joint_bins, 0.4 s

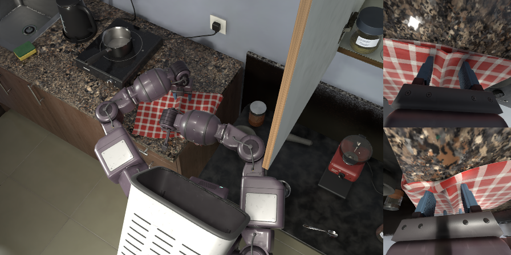R joints 158 8 -86 76 89 -79 78, 604 325 930, 32 15 -94, -42 91 0, 55. L joints 113 91 -52 95 -85 100 56, 772 395 924, 0 0 -100, 39 -92 0, 56. Torso joints 23. Camera -91 -282 2383, 43 32 -85, 54 -84 -5

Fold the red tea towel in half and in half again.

128 128 128 128 128 128 128 142 128 129 128 129 128 127 128 142 128
